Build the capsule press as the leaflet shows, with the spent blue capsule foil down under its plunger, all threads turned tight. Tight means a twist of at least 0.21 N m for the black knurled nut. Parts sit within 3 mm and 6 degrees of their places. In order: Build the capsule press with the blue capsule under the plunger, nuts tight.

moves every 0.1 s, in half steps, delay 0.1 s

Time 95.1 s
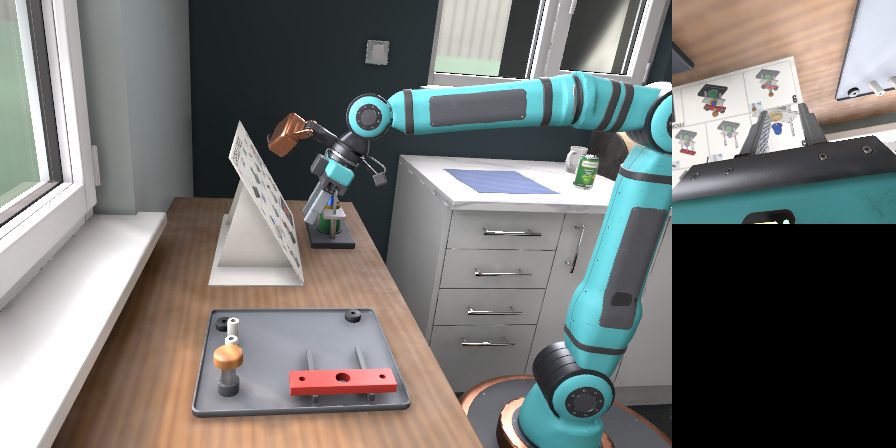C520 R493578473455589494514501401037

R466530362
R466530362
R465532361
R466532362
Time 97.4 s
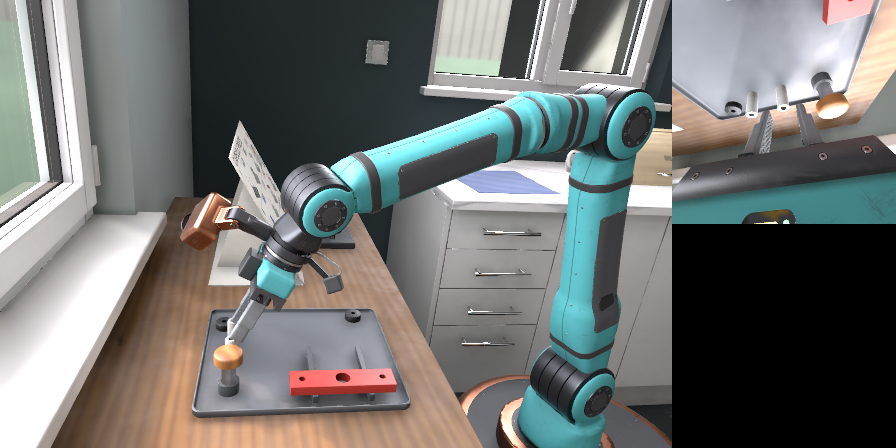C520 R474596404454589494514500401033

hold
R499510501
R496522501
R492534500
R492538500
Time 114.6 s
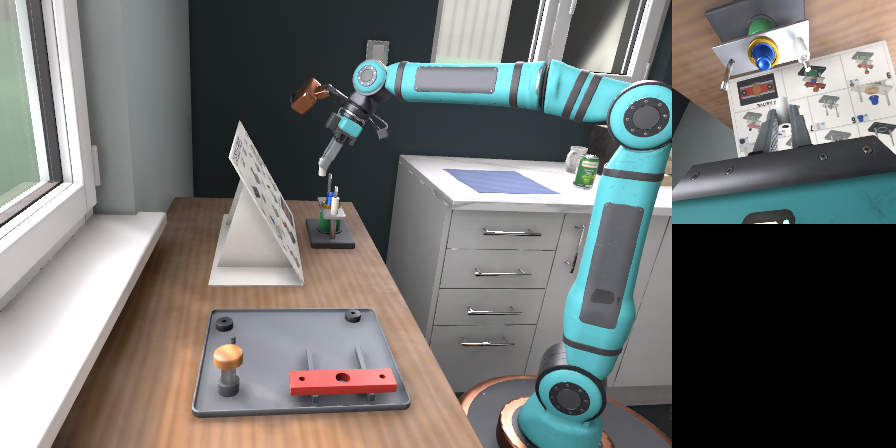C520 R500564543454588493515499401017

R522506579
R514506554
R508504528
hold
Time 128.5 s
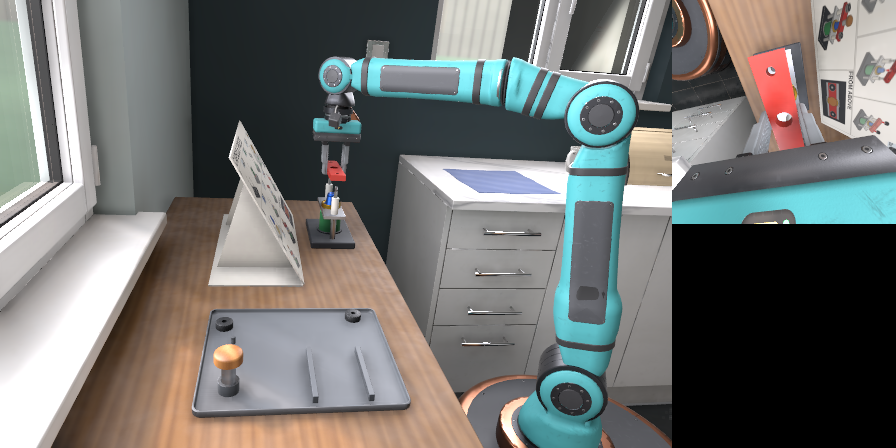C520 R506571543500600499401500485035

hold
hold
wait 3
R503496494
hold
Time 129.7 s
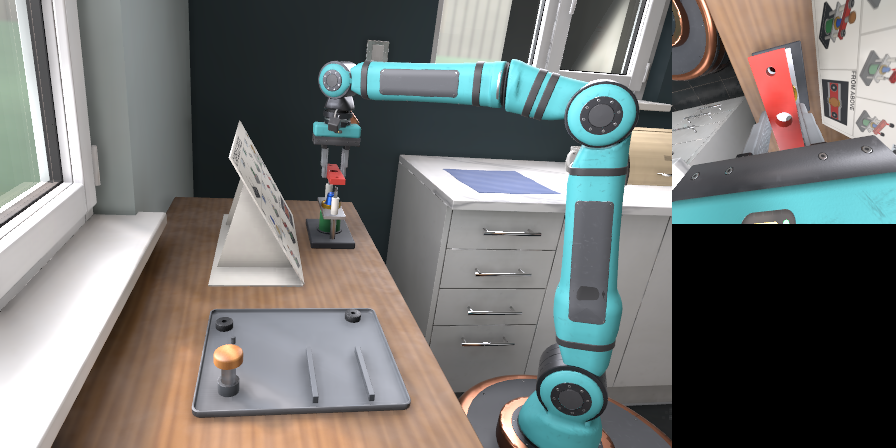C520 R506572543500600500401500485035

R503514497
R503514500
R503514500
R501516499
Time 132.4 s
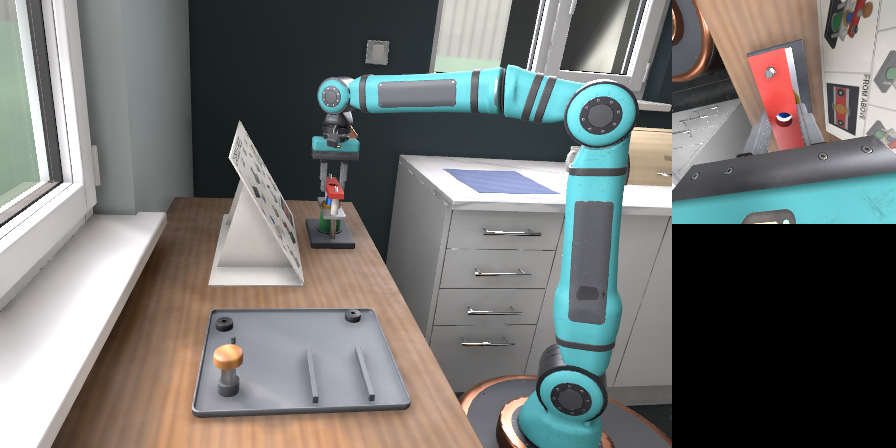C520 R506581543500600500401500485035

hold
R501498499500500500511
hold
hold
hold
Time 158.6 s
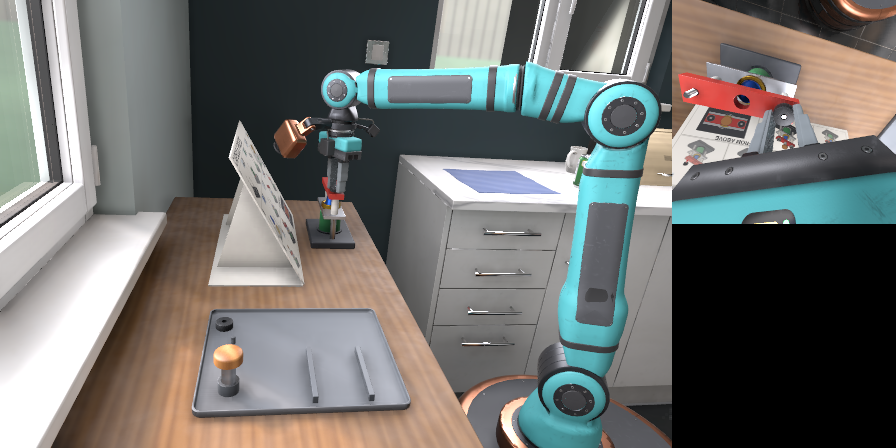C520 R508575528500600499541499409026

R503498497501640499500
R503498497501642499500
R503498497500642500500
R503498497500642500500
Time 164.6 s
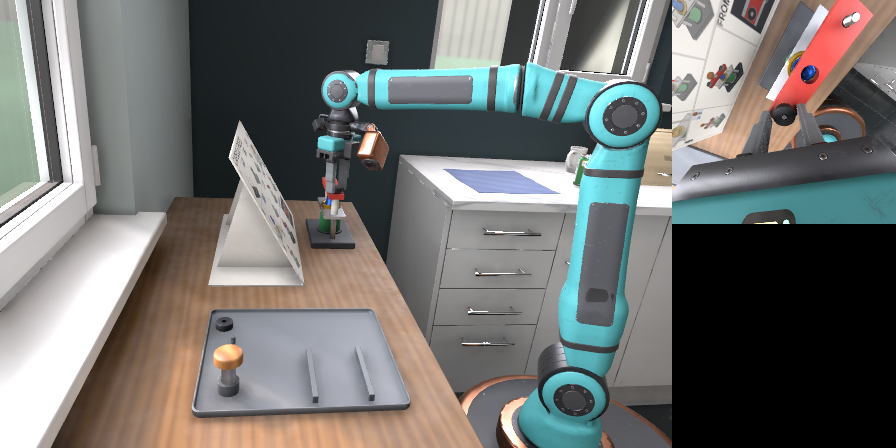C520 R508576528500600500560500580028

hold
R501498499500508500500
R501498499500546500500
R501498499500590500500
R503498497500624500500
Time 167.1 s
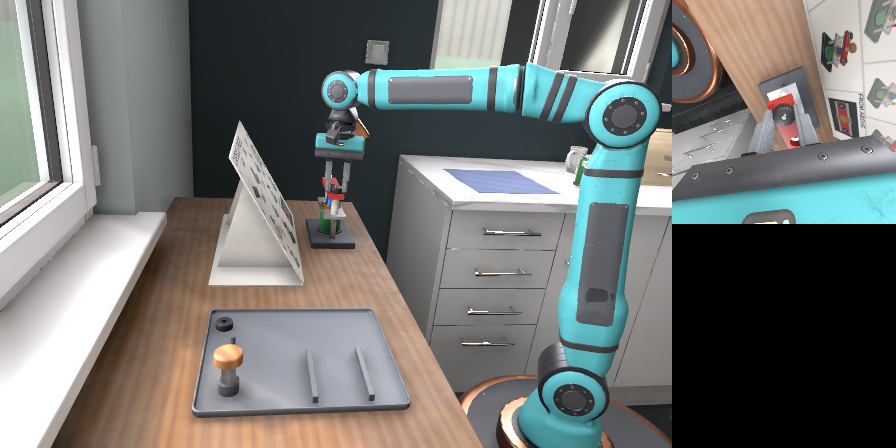C520 R508576528500600500402500520028

R503498497500640500500
R503498497500642500500
R503498497500642500500
R503498497500642500500
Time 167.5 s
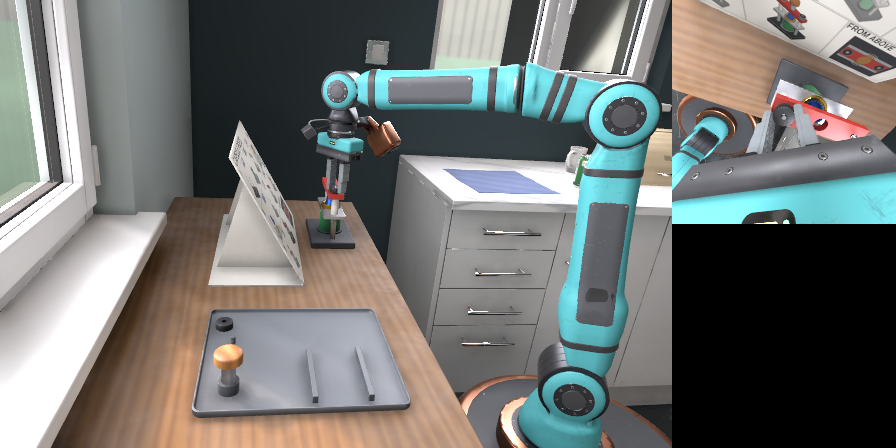C520 R508576528500600500458500591028

R503498497500634500500
R503498497500596500500
hold
R503498497500518500500
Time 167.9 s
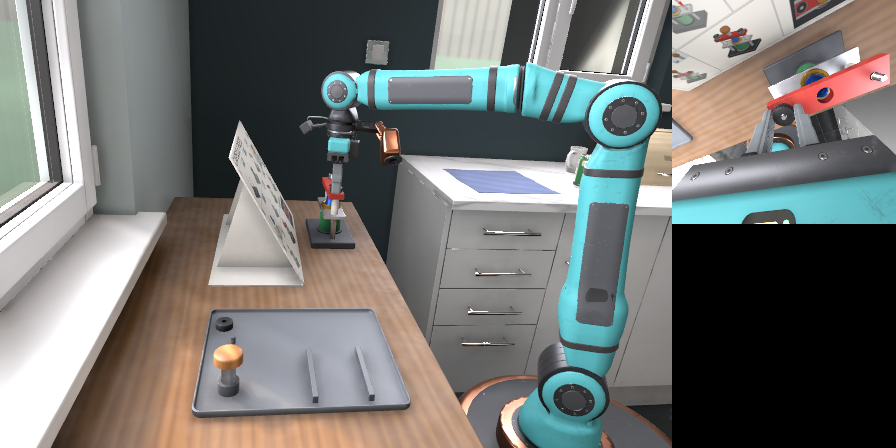C520 R508576528500600500515500599028

hold
hold
hold
R501498499500498500510
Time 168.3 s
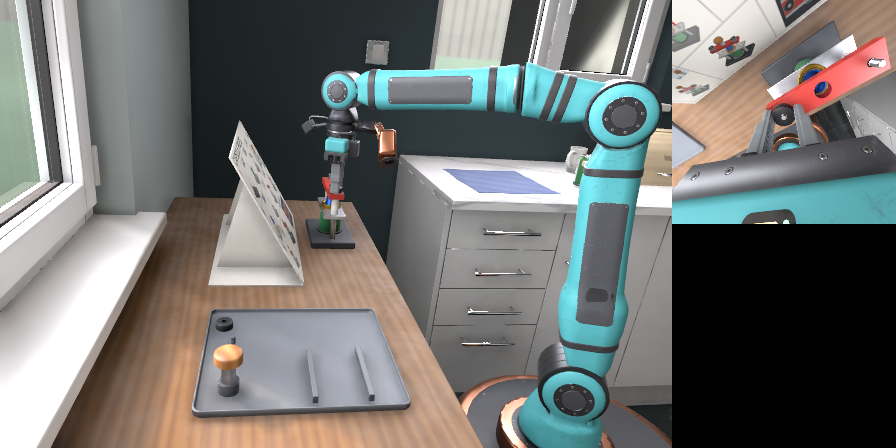C520 R508576528500600500520500598028

R501498499500498500509
hold
hold
R504496499500476500500
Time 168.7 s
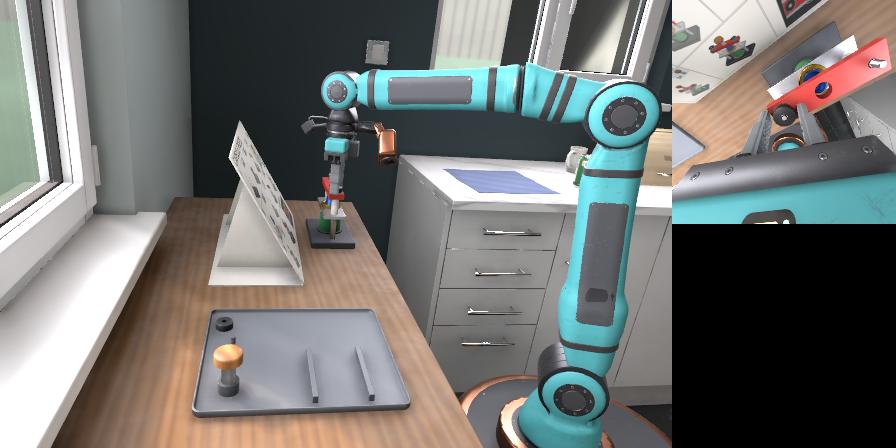C520 R508576528500600500519500598037

R503496497500432500500
R503496497500390500500
R501498499500368500500
R501498499501360501500
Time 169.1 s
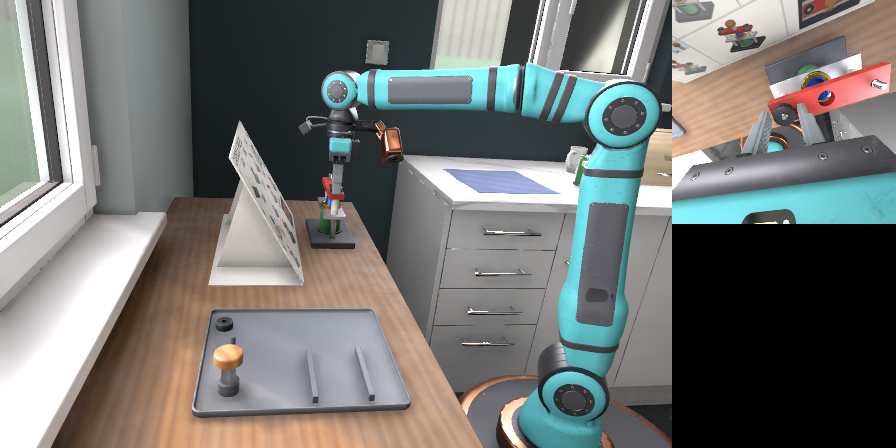C520 R508576528500600500478500598037

R501498499501358501500
R503496497501358501500
R504496499501358501500
R503496500500360500500
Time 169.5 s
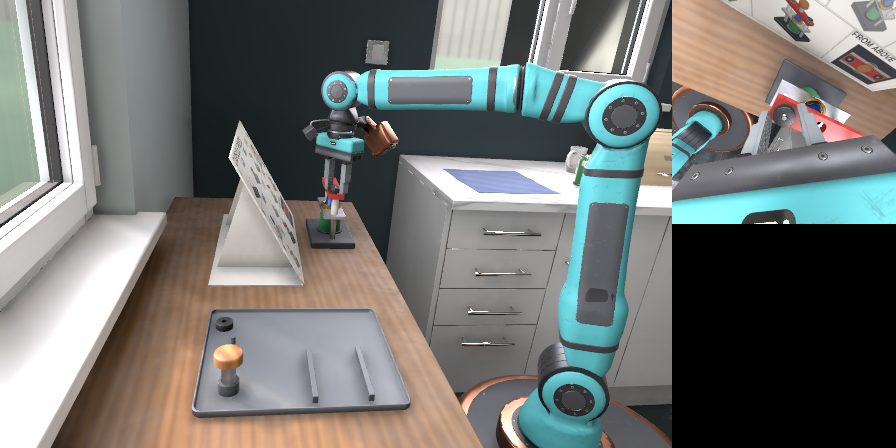C520 R508576528500600500413500550037

R503498500500360500500
R501498499501358501500
R503498497501358501500
R503496497501358501500
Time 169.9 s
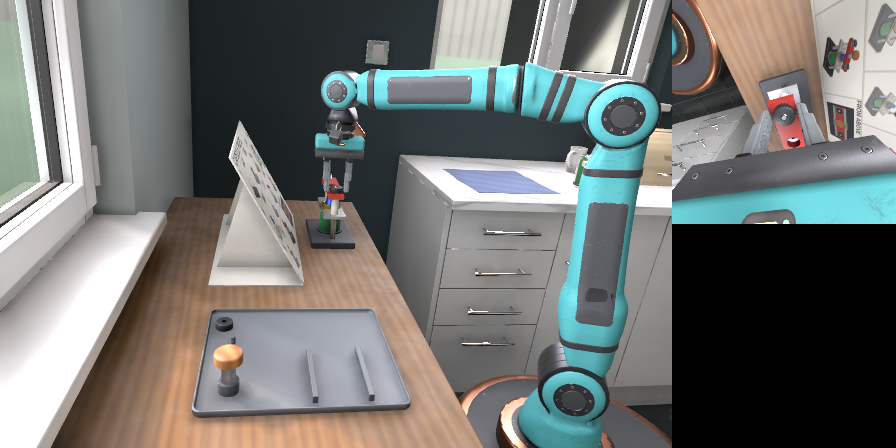C520 R508576528500600500405500469037

R501496499500358500500
R501498499500358500500
R501498499499358501500
R504498499499360501500
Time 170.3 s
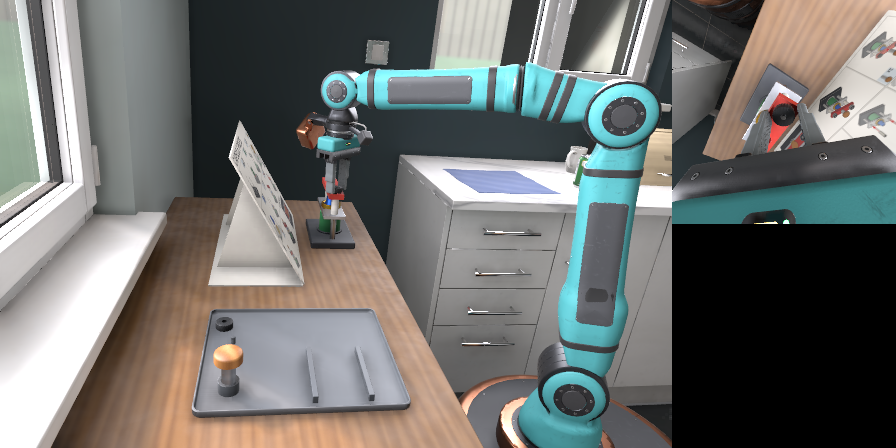C520 R508576528501600500459500409037

R504496499499360501500
R504496499500360500500
R501498499500358500500
R501498499500358500500
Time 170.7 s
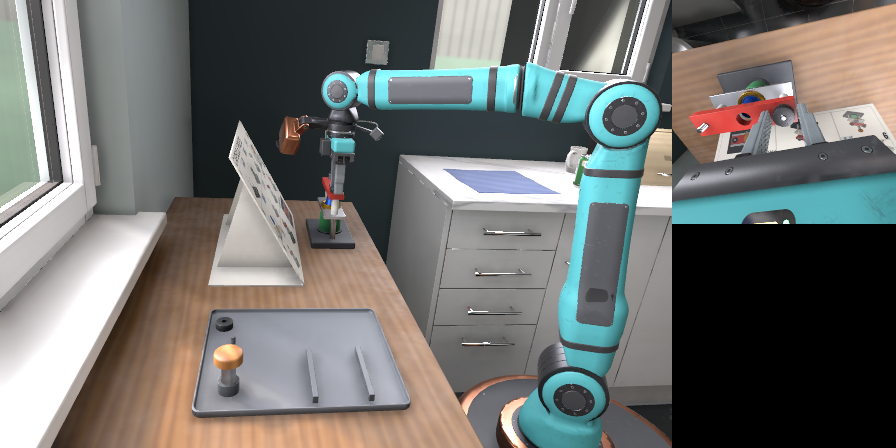C520 R508576528500600500539500408037

R501498499499358501500
R501496499499358501500
R501496499500358500500
R501498499500358500500
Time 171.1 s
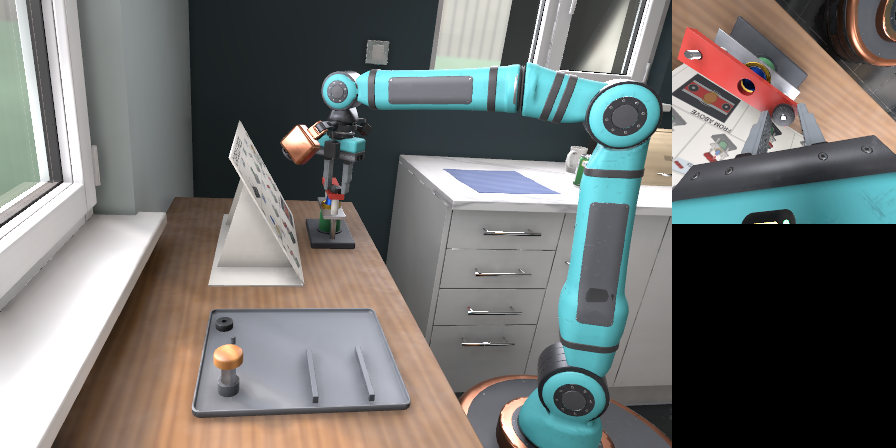C520 R508576528500600500597500478037

R501498499499358499500
R503498500499360499500
R503496500501360499500
R503498497501384499500
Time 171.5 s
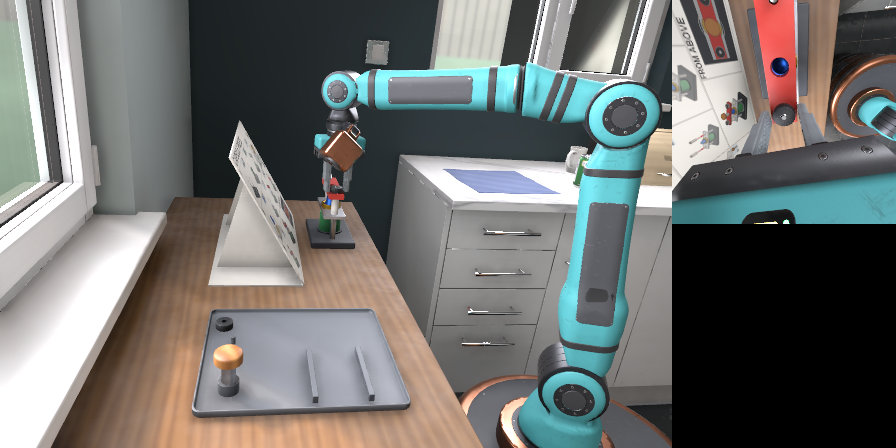C520 R508576528500600500582500557037

R503498497500428500500
R503498497500468500500
hold
R501496499500498500463
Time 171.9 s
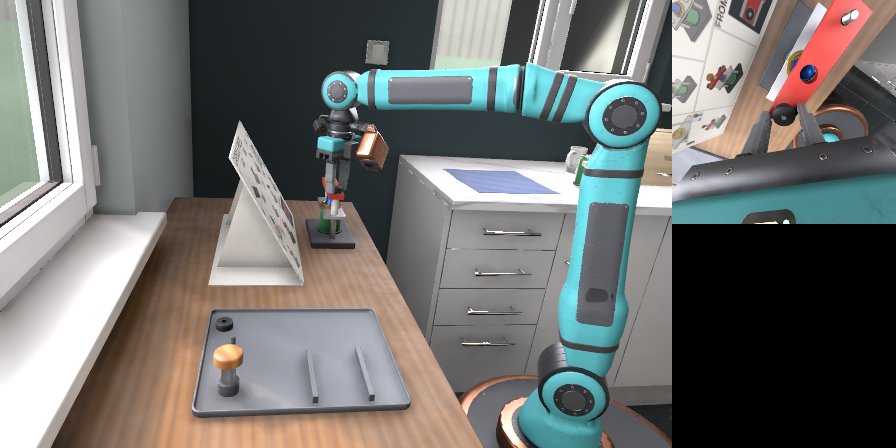C520 R508576528500600500560500580037

hold
hold
hold
R501498499500526500500
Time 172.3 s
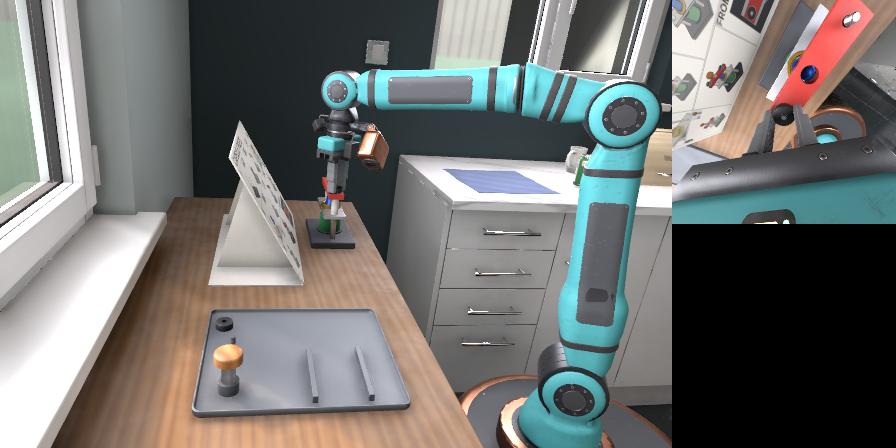C520 R508576528500600500560500580026

R501498499500570500500
R501498499500610500500
R501498499500630500500
R501498499500638500500
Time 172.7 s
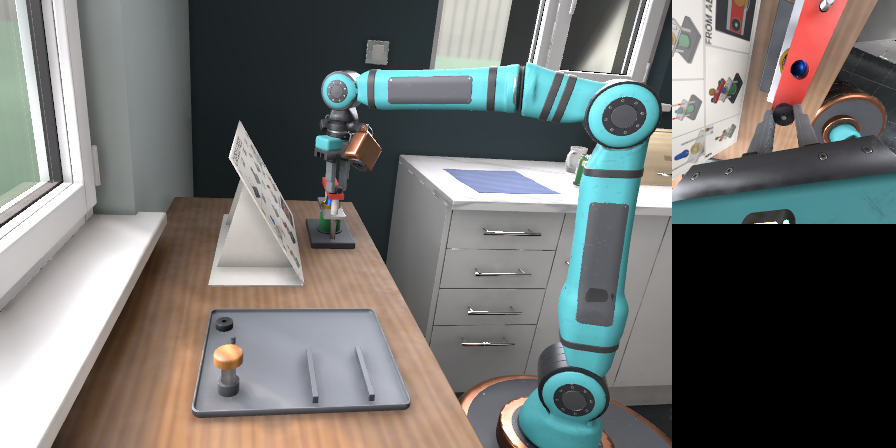C520 R508576528500600500587500549026

R501498499500640500500
R503498500500642500500
R503498500500642500500
R504498499500642500500
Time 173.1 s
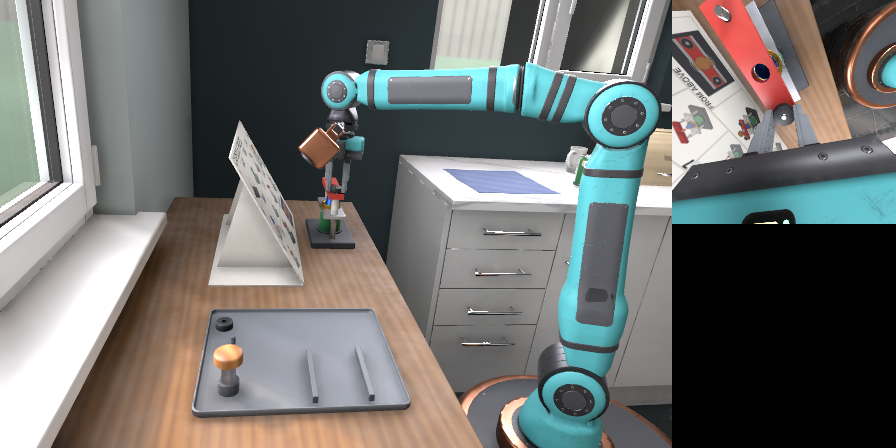C520 R508576528500600499591500459026

R504498499500640500500
R504498499501640499500
R504498499501640499500
R503498497501642499500
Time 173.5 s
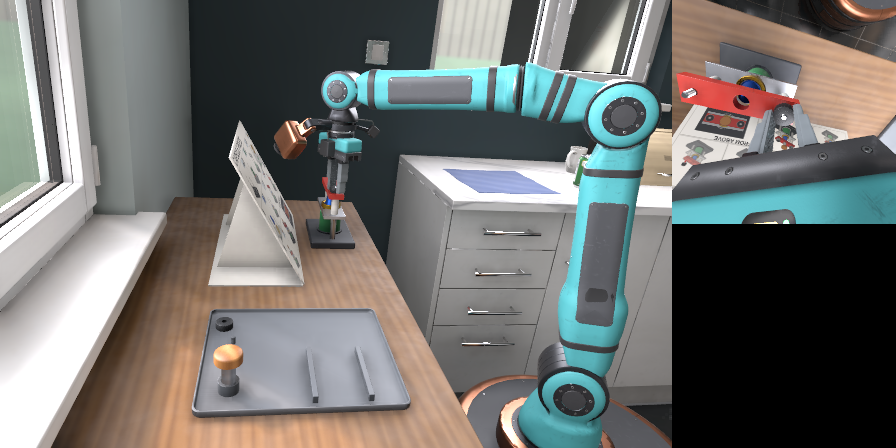C520 R508576528500600499542499409026

R503498497501642499500
R503498497501642499500
R504498499501640499500
R504498499501640499500
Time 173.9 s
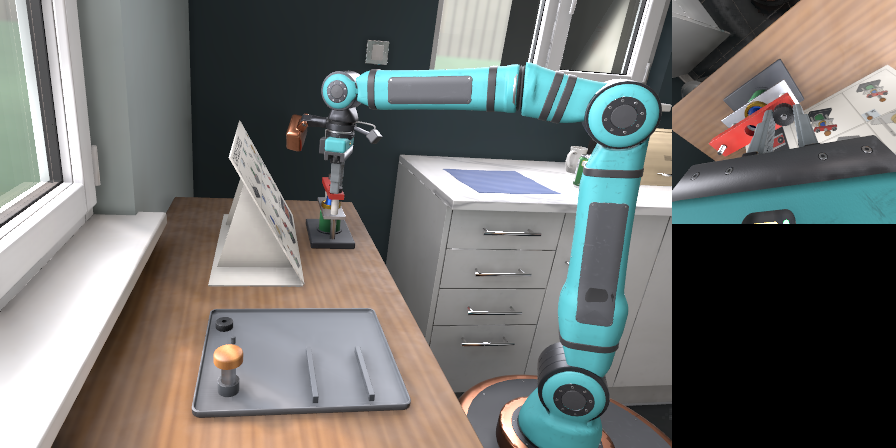C520 R508576528500600499451499413026

R504498499501640499500
R503498497501634499500
R503498497501620499500
R503498497500606500500
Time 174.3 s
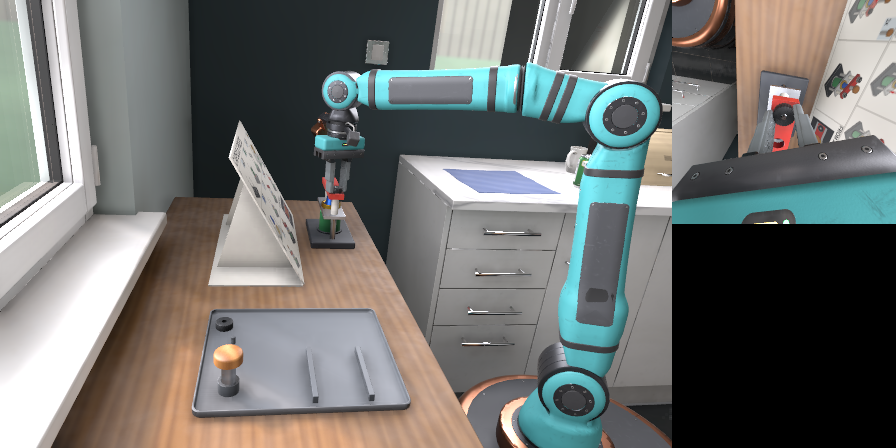C520 R508576528499600500407499464026

R503498497500594500500
R503498497500572500500
R503498497499544499500
hold
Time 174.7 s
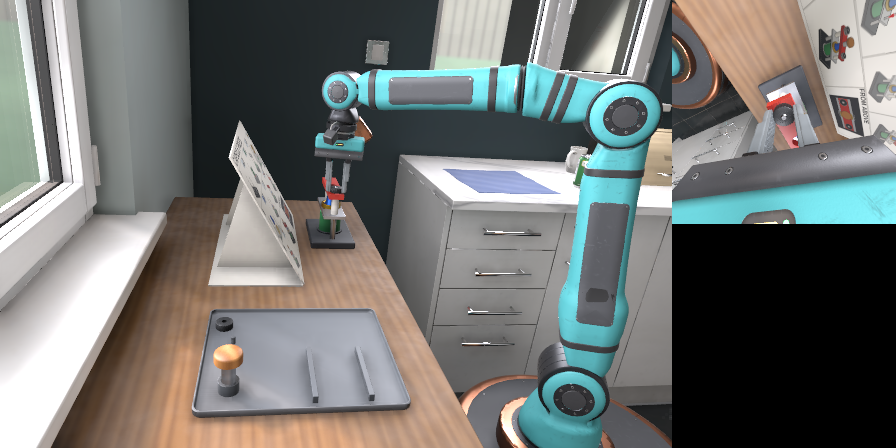C520 R508576528500600500401499513026

hold
hold
hold
R503498497500504500514
hold
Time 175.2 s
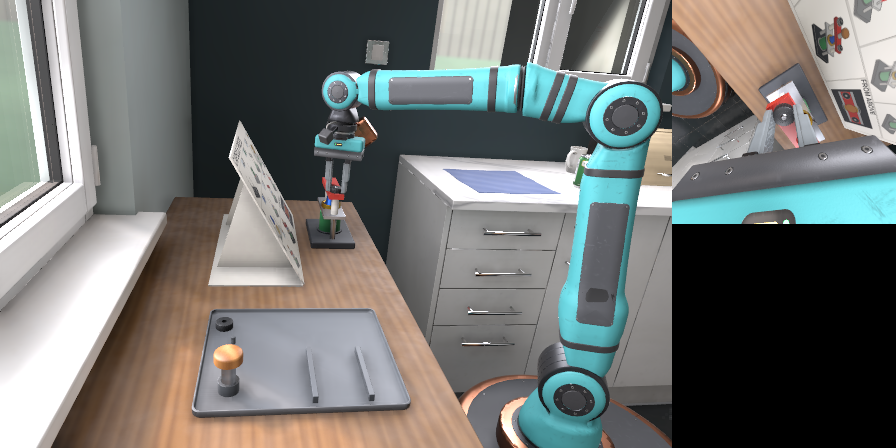C520 R508576528500600500402499518026

hold
hold
hold
hold
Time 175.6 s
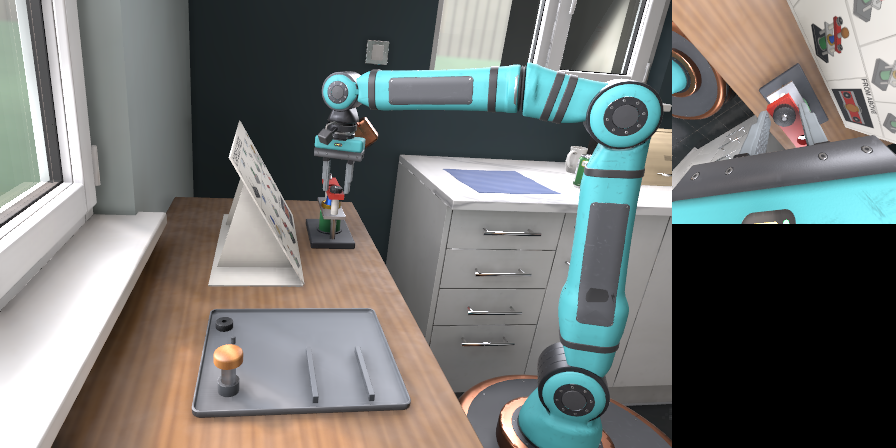C520 R508576528500600500402500519040

R503480494
R503466483500504500500
R508468451500510500500
R509482415500516500500
R512500387500522500500
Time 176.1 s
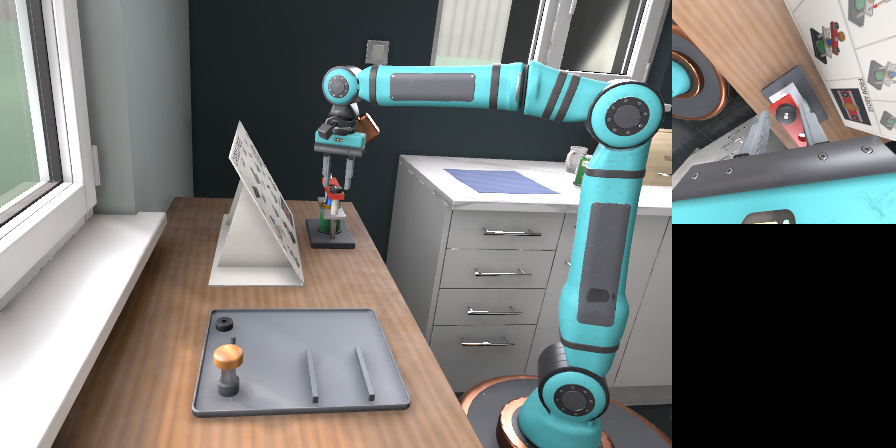C520 R509572524500600500403500522040

R514510371500526500503
R514518366499528499500
R513518364499528499500
R508522366497528500500
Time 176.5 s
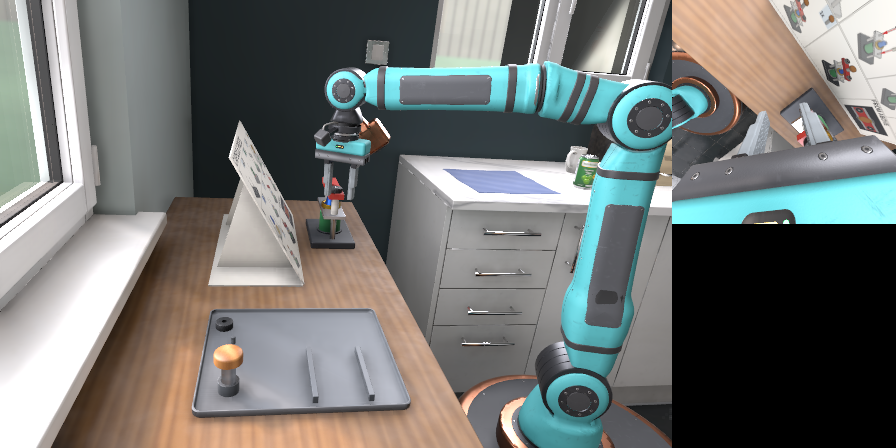C520 R510574503500600501407500537043

R501524364499528501500
R491526366499528501500
R480528368499528501500
R467534372499530499500
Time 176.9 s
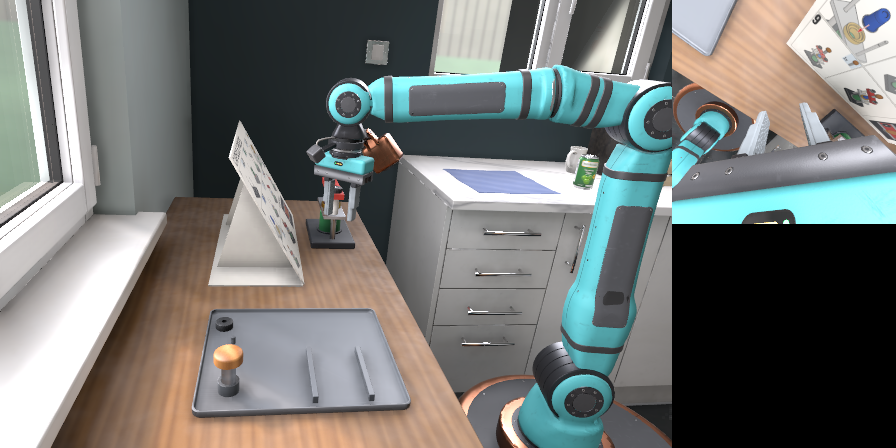C520 R509579478500600501416499554043

R455536376497530500500
R442538383497530500500
R430540392497528500500
R420540399499528501500
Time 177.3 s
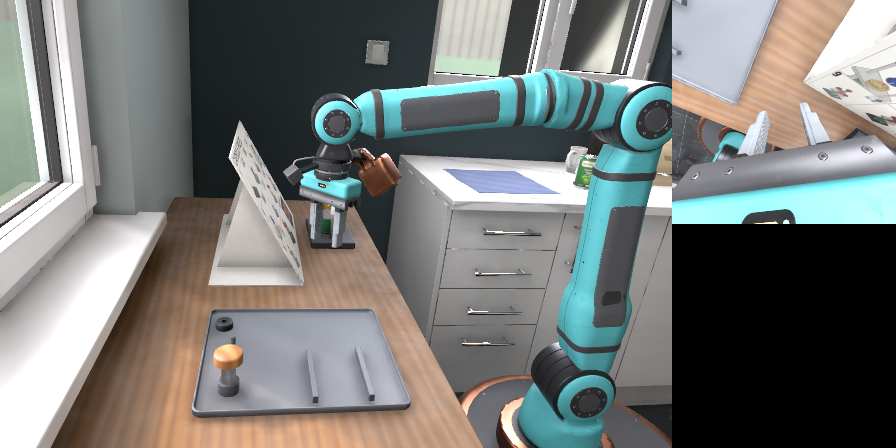C520 R500586458500600501426500568043

R410542406499528501500
R405542411499528501500
R400544416497526500500
R399544420499526501500
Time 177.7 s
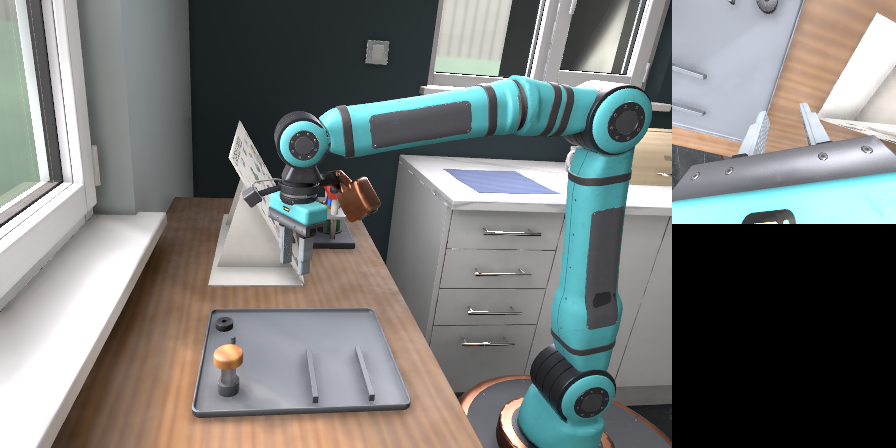C520 R487592445500600501437499578043

R400544421499526501500
R409544430500524500500
R421542437500520500500
R442538456499514501500
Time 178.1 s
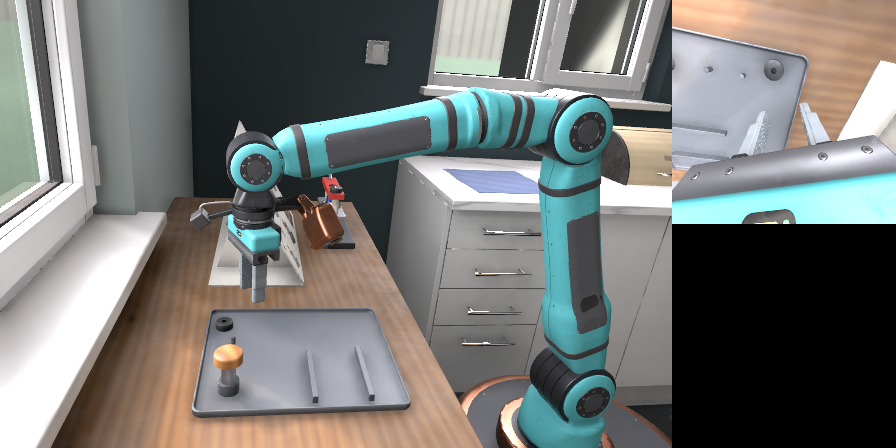C520 R469601430501600501450500587043

R465530473499508501500
R485518487499504501500
R494508494
hold
